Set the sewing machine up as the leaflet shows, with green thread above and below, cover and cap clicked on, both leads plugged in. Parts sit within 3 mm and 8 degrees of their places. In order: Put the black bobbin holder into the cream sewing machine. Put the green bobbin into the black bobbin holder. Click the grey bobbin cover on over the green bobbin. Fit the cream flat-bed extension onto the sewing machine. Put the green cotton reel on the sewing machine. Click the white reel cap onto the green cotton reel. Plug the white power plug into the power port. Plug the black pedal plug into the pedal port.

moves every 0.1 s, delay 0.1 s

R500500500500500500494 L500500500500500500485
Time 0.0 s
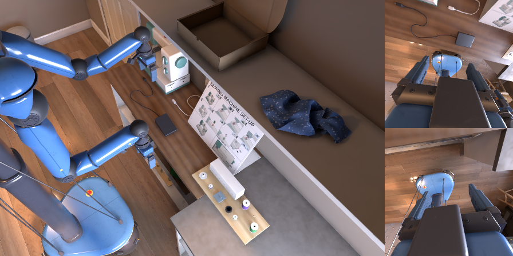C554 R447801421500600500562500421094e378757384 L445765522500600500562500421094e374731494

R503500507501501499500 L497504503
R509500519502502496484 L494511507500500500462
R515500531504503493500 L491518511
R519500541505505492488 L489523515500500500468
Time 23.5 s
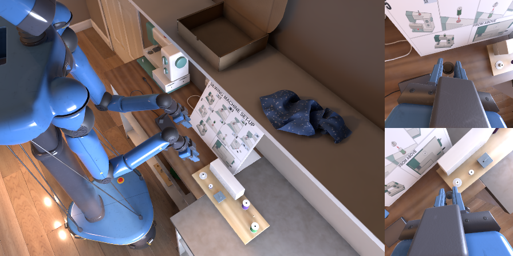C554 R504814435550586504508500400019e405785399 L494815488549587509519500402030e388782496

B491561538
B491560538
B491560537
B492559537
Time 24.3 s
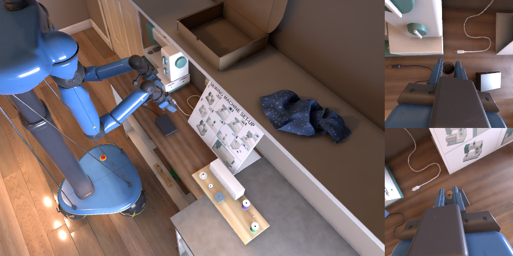C554 R473814511548586515530500405019e385785453 L451815560546587520541500409030e346782543

B494548530
B494544528
B494541525
B495537523
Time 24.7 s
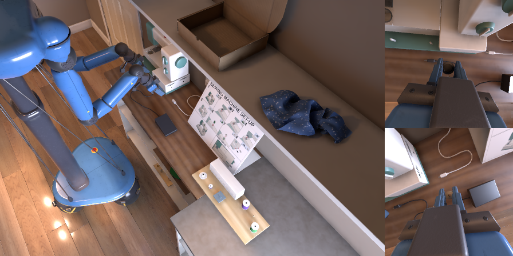C554 R457813536547586519538500408019e373785474 L431815583544587524548500412030e326782560

B496533521
B497528518
B497524515
B498519512
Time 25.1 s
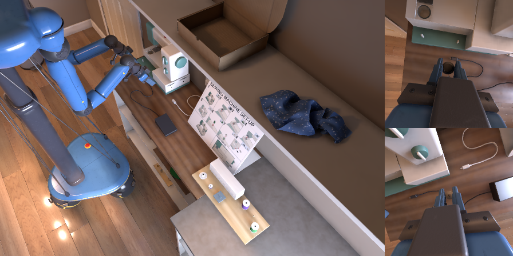C554 R441813558545586523545500411019e364785487 L411815603542586527555500416030e311782570

B498514509
B499509505
B500504502
hold
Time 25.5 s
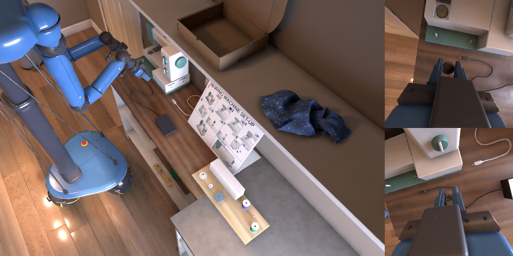C554 R435813566544586524548500412019e359785493 L404815609541587528557499418030e304782574

hold
hold
hold
hold
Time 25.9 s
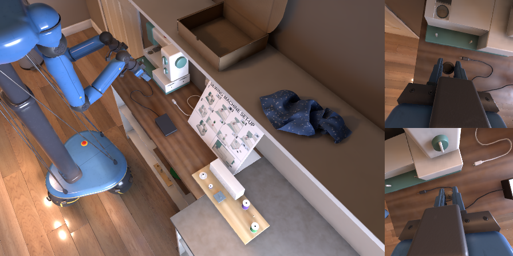C554 R435814566544586524548500412019e359785493 L404815610541587528557500418030e304782574

L507500509
L516502518
L524503526
L529503532
